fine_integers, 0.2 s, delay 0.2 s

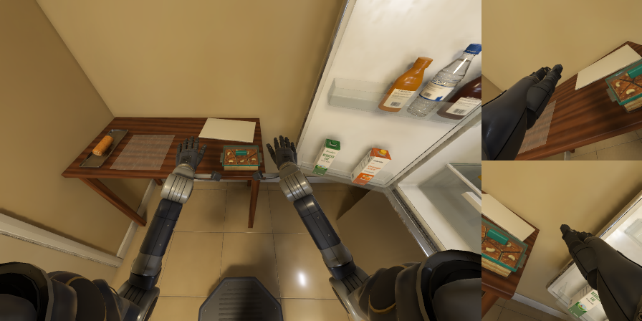R 543 -162 313, 47 -5 -88, 88 -9 47, 28, tips 57 103 74, 26 140 101, 4 153 102, -18 145 98, -39 120 89. L 543 165 314, 47 4 -88, -88 -10 -47, 30, tips 56 -104 75, 27 -143 97, 5 -153 102, -18 -145 98, -40 -123 85. Base. Head -1 48. Camera 112 -2 811, 67 -2 -74, -2 -100 0
54296,-16165,31312,20391,18324,4523,2830,5693,10338,7430,2618,14044,10080,423,15293,10190,-1761,14491,9775,-3891,12042,8851,54300,16476,31427,-20442,18317,-4637,2968,5559,-10352,7466,2664,-14327,9673,461,-15313,10170,-1768,-14452,9764,-3965,-12261,8488,0,0,0,-247,8384

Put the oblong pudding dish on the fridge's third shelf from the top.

54790,-16311,28456,20383,18323,4506,2829,5567,10393,7428,2642,14317,9718,403,15293,10164,-1751,14494,9780,-3918,12221,8549,54900,15896,28588,-20440,18316,-4633,3005,5525,-10324,7527,2657,-14341,9657,481,-15357,10216,-1778,-14455,9759,-3965,-12263,8484,-5,-2,1,-249,8379
